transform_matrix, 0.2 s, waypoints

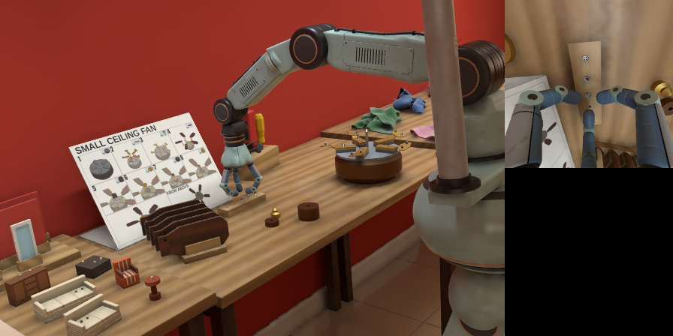R 663 37 44, -1 0 -100, -82 57 1, 26, tips 0 -21 132, 18 10 132, -18 10 132. Base. Camera -546 1193 617, 68 -68 -29, -73 -68 -11
matrix: -0.566 -0.824 -0.008 0.663 -0.824 0.566 -0.002 0.037 0.006 0.006 -1.000 0.044; gripper: 0.026; thumb: 0.000 -0.021 0.132; index: 0.018 0.010 0.132; middle: -0.018 0.010 0.132
base: 0.000 0.000 0.000

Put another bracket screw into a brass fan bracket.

matrix: -0.569 -0.822 -0.007 0.663 -0.822 0.569 -0.001 0.037 0.004 0.005 -1.000 0.034; gripper: 0.025; middle: -0.017 0.010 0.132
